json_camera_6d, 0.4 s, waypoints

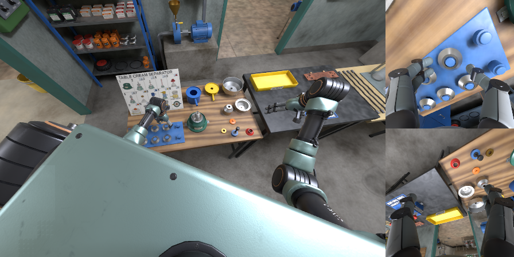R 448 -74 639, 7 20 98, -96 -25 12, 126, tips 0 -75 146, 12 74 147, -12 74 147. L -195 -30 915, -1 45 89, 86 47 -22, 63, tips 0 41 146, 12 -40 147, -12 -40 147. Base. Camera 872, 0 -45 -89
{"right": {"position": [0.448, -0.074, 0.639], "rotation": [-0.270, 0.947, -0.176, -0.960, -0.250, 0.125], "gripper": 0.126, "thumb": [0.000, -0.075, 0.146], "index": [0.012, 0.074, 0.147], "middle": [-0.012, 0.074, 0.147]}, "left": {"position": [-0.195, -0.030, 0.915], "rotation": [0.518, -0.763, 0.387, 0.856, 0.467, -0.223], "gripper": 0.063, "thumb": [0.000, 0.041, 0.146], "index": [0.012, -0.040, 0.147], "middle": [-0.012, -0.040, 0.147]}, "base": [0.000, 0.000, 0.000]}

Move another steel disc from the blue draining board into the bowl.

{"right": {"position": [0.448, -0.074, 0.639], "rotation": [-0.270, 0.947, -0.176, -0.960, -0.251, 0.123], "gripper": 0.126, "thumb": [0.000, -0.075, 0.146], "index": [0.012, 0.074, 0.147], "middle": [-0.012, 0.074, 0.147]}, "left": {"position": [-0.194, -0.020, 0.933], "rotation": [0.518, -0.763, 0.386, 0.855, 0.469, -0.221], "gripper": 0.063, "thumb": [0.000, 0.040, 0.146], "index": [0.012, -0.039, 0.147], "middle": [-0.012, -0.040, 0.147]}, "base": [0.000, 0.000, 0.000]}
